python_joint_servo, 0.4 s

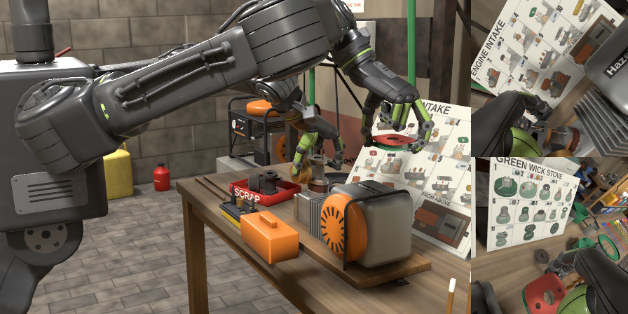R joints 116 35 -106 89 -105 99 -78, 563 -245 262, 0 0 -100, 60 -80 0, 66, tips 16 6 124, 24 87 125, 6 86 125, -10 43 56, -22 42 51. L joints 95 8 -94 84 55 -91 73, 558 -1 158, 2 25 -97, -100 -2 -2, 83, tips 16 2 125, 24 -96 126, 7 -96 125, -11 -43 56, -22 -42 51. Torso joints 427. Base. Camera 6 -954 474, 35 90 -26, 93 -37 -4
right.servo_j([2.031, 0.611, -1.848, 1.555, -1.831, 1.722, -1.368])
right.gripper.move(0.066)
right.move_thumb(0.016, 0.006, 0.124)
right.move_index(0.024, 0.087, 0.125)
right.move_middle(0.006, 0.086, 0.125)
right.move_ring(-0.010, 0.043, 0.056)
right.move_little(-0.022, 0.042, 0.051)
left.servo_j([1.665, 0.141, -1.646, 1.474, 0.960, -1.583, 1.278])
left.gripper.move(0.083)
left.move_thumb(0.016, 0.002, 0.125)
left.move_index(0.024, -0.096, 0.126)
left.move_middle(0.007, -0.096, 0.125)
left.move_ring(-0.011, -0.043, 0.056)
left.move_little(-0.022, -0.042, 0.051)
torso.move(0.427)
base.move(0.000, 0.000, 0.000)

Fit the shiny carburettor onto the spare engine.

right.servo_j([2.031, 0.611, -1.848, 1.554, -1.831, 1.722, -1.368])
right.gripper.move(0.051)
right.move_thumb(0.017, 0.018, 0.124)
right.move_index(0.023, 0.080, 0.125)
right.move_middle(0.006, 0.081, 0.125)
right.move_ring(-0.010, 0.042, 0.057)
right.move_little(-0.022, 0.041, 0.052)
left.servo_j([1.656, 0.142, -1.650, 1.477, 0.952, -1.579, 1.284])
left.gripper.move(0.068)
left.move_thumb(0.016, -0.013, 0.125)
left.move_index(0.024, -0.089, 0.126)
left.move_middle(0.006, -0.088, 0.125)
left.move_ring(-0.010, -0.043, 0.056)
left.move_little(-0.021, -0.041, 0.052)
